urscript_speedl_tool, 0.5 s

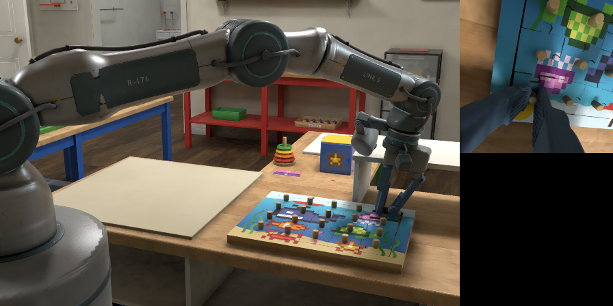R 323 425 1077, -15 99 8, -89 -17 43, 9. Base. Camera 461, 0 27 96, 100 0 0

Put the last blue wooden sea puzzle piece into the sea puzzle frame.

speedl(in_tool([0.000, -0.001, 0.010, 0.02, 0.00, 0.01]), a=5)
rq_move(200)
set_base([0.000, 0.000, 0.000])
